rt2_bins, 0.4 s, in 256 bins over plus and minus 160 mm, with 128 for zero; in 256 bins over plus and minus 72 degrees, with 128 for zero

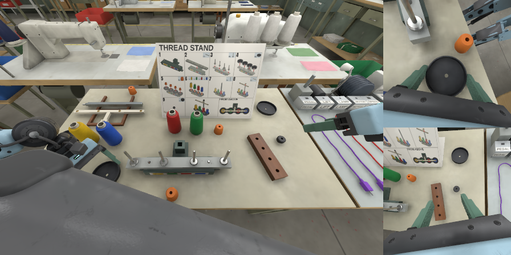R 510 -246 953, 42 26 -87, 54 -84 0, 64. L 253 345 776, -11 -48 -87, -98 22 0, 91. Base. Head 17 53. Camera 210 22 1220, 57 17 -80, 29 -96 0

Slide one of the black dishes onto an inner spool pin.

0 128 128 128 128 128 128 1 128 128 128 128 128 128 81 128 128 128 128 128
